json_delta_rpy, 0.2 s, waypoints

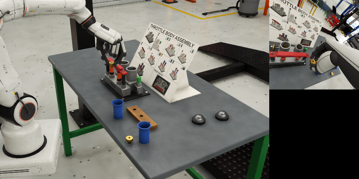R 426 272 200, 2 -1 -100, 99 -15 3, 19, tips 21 46 176, 34 86 178, 9 87 178, -14 60 80, -31 60 72. Base. Camera 401 -1045 764, 9 87 -48, 99 -10 0

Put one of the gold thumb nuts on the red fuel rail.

{"arm": {"position": {"x": 16.2, "y": 5.1, "z": 5.4}, "rotation": {"roll": 0.4, "pitch": -0.5, "yaw": 8.5}, "grip": 0.03, "thumb": {"thumb_x": 1.3, "thumb_y": 10.4, "thumb_z": -2.9}, "index": {"index_x": -0.5, "index_y": -6.8, "index_z": -1.8}, "middle": {"middle_x": -0.2, "middle_y": -4.2, "middle_z": -0.8}, "ring": {"ring_x": -0.3, "ring_y": 0.3, "ring_z": -0.1}, "little": {"little_x": 0.6, "little_y": 0.0, "little_z": -0.2}}, "base": {"forward": 0.1, "left": 0.1, "turn_left": 0.0}}
